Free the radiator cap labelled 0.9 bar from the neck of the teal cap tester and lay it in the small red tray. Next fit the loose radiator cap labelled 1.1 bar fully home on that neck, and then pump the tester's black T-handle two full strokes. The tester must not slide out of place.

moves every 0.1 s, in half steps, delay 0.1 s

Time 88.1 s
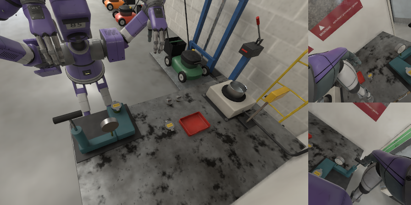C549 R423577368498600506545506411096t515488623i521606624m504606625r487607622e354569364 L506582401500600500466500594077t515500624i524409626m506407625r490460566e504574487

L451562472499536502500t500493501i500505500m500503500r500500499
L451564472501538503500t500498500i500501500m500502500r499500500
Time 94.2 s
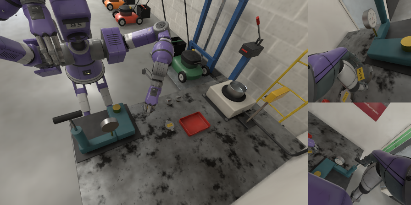C549 R423577368498600506545506411096t515488623i521606624m504606625r487607622e354569364 L515659374499600500516500599048t516485624i524422625m506423625r490457556e521596470

L601510492499474497500
L603510494499474497500
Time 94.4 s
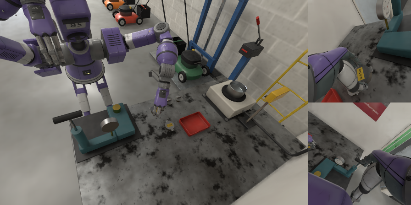C549 R423577368498600506545506411096t515488623i521606624m504606625r487607622e354569364 L523660373499600501509500600048t516485624i524422625m506423625r490457556e521596469

L601510492500474500500
L601510492500474500500
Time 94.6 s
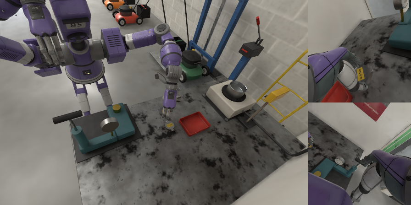C549 R423577368498600506545506411096t515488623i521606624m504606625r487607622e354569364 L537662372499600501497499600048t516485624i524422625m506423625r490457556e522598467

L601512492499474497500
L602510491499474497500
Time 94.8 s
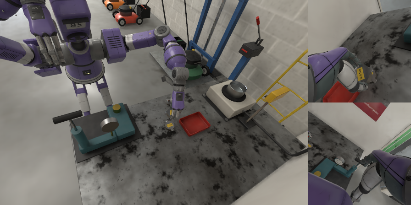C549 R423577368498600506545506411096t515488623i521606624m504606625r487607622e354569364 L548663372499600501487499599048t516485624i524422625m506423625r490457556e523600464

L604510492499474497500
L601514492499474497500
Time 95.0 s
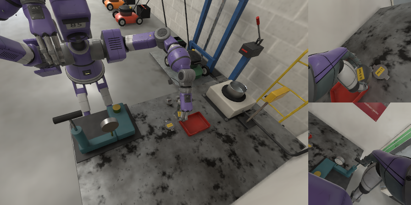C549 R423577368498600506545506411096t515488623i521606624m504606625r487607622e354569364 L556664371499600501480499598048t516485624i524422625m506423625r490457556e523600461

L600518491499474497500
L585524492498476499500
